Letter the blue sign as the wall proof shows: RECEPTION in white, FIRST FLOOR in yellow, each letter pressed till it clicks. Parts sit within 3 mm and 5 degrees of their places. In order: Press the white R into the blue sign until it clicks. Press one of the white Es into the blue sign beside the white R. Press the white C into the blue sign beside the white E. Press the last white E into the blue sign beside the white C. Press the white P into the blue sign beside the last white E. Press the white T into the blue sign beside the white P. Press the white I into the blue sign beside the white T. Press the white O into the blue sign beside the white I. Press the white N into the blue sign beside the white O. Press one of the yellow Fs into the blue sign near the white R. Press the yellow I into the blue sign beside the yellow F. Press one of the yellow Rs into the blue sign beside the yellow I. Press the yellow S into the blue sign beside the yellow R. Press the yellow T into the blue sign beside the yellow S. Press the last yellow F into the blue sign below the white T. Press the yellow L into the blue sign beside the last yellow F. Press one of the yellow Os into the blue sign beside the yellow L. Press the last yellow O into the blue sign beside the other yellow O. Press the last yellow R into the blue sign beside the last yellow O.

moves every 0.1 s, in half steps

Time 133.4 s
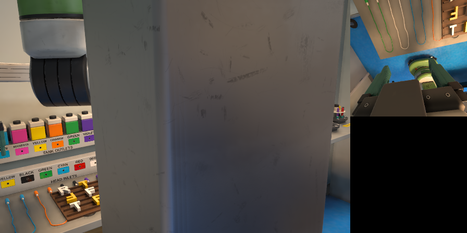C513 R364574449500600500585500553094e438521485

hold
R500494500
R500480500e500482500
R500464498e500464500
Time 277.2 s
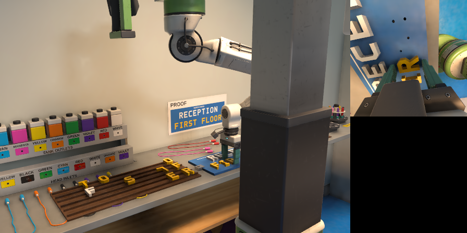C513 R561635586500600500556500417064e598526532

R500482500
R494464500
R476446499
R450436495
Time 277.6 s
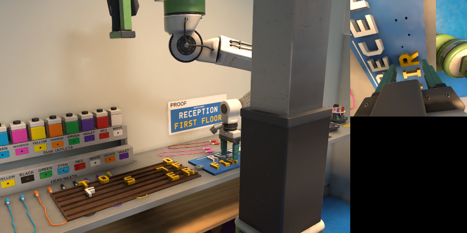C513 R559628586501600500556500417064e599521532

R416450494e499494524
R390472492e487526542
R376490491e477548559
R374496491e470556569
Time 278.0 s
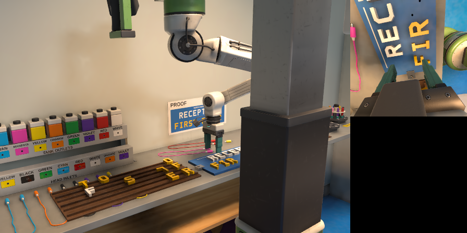C513 R537621584501600500556500417064e596524541

R374500491e460564575
R374500493e448568579
R372500491e438572579
R374500489e426574578
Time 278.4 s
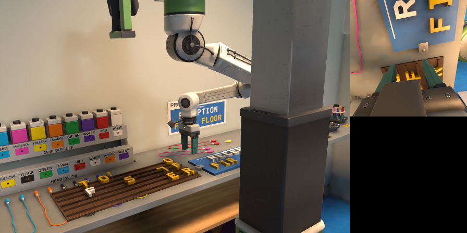C513 R510621582501600500556499417064e585539558

R376500483500498500500e418574570
R377500473e409572562
R381500459e405572550
R387500447e401570538
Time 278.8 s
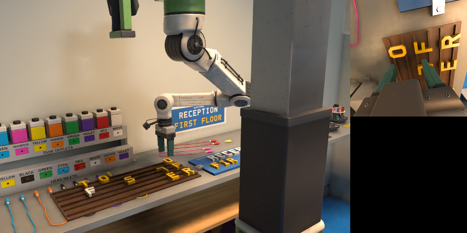C513 R483621576501600499557499418064e565555572

R392500432e399568524
R400498422e397554528
R412500412e391524550
R422500404e387510555
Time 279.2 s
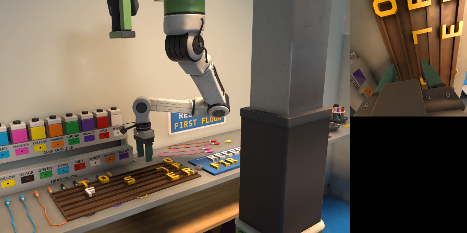C513 R462621560501600500557499418064e542565579

R436500401500498502500e387504547
R450502407e393498538
R470516429e417498524
R483530450e454508501
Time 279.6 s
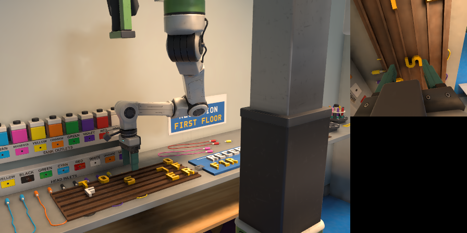C513 R451622541500600500558500418064e520566587

R493534474
R498528492
R502516500
hold
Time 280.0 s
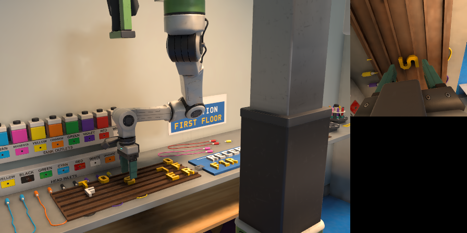C513 R450628537500600500558500418064e518567586

hold
R500498500
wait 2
R500508500
R500516500
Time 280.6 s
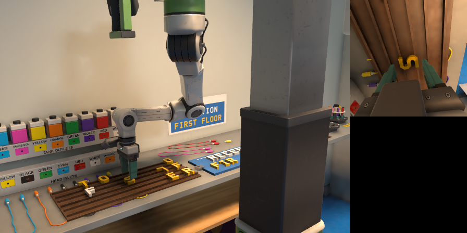C513 R450629537500600500558500418064e518567586

R500522500
R500524498
R500520500
R500512500500500500460
